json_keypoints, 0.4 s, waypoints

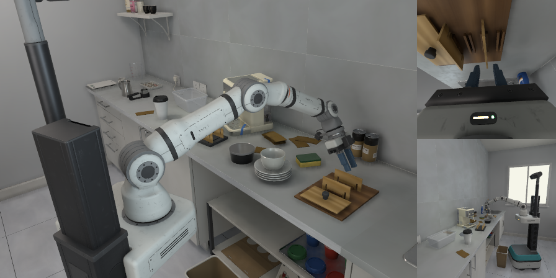R 670 -454 98, -14 -51 -85, 96 -28 1, 30. Base. Camera -544 -682 758, 74 53 -41, 56 -83 -6
{"arm": {"points": [687.0, -392.3, 200.3, 646.2, -446.5, 98.2, 694.4, -460.7, 98.8]}, "base": [0.0, 0.0, 0.000]}

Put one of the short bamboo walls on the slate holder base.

{"arm": {"points": [689.8, -393.0, 149.4, 648.2, -446.4, 47.3, 696.3, -460.7, 47.5]}}
